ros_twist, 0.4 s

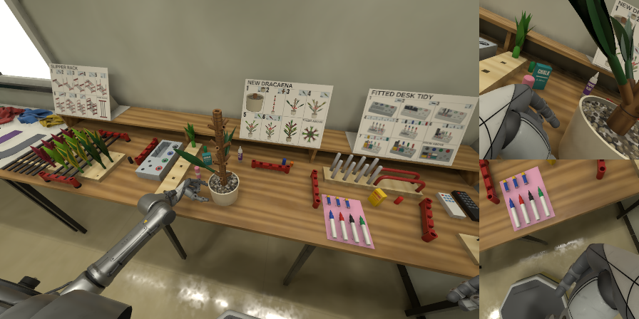R 297 -392 269, -35 75 -55, 47 -37 -80, 14, tips 15 29 134, 16 72 136, 7 47 80, -11 44 71. L 579 274 55, 32 -79 -53, -93 -38 1, 43, tips 12 -10 134, 16 -91 135, 7 -47 80, -10 -44 71. Base. Camera 134 17 714, 71 16 -69, 22 -98 0

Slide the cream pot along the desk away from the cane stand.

right_twist: {linear: {x: 0.000, y: 0.000, z: 0.000}, angular: {x: 0.00, y: 0.00, z: 0.00}}
right_gripper: {position: 0.014}
right_thumb: {thumb_x: 0.000, thumb_y: 0.000, thumb_z: 0.000}
right_index: {index_x: 0.000, index_y: 0.000, index_z: 0.000}
right_middle: {middle_x: 0.000, middle_y: 0.000, middle_z: 0.000}
right_ring: {ring_x: 0.000, ring_y: 0.000, ring_z: 0.000}
left_twist: {linear: {x: 0.005, y: -0.002, z: -0.013}, angular: {x: -0.01, y: -0.03, z: -0.01}}
left_gripper: {position: 0.042}
left_thumb: {thumb_x: 0.000, thumb_y: 0.000, thumb_z: 0.000}
left_index: {index_x: 0.000, index_y: 0.000, index_z: 0.000}
left_middle: {middle_x: 0.000, middle_y: 0.000, middle_z: 0.000}
left_ring: {ring_x: 0.000, ring_y: 0.000, ring_z: 0.000}
cmd_vel: {linear: {x: 0.000, y: 0.000}, angular: {z: 0.000}}
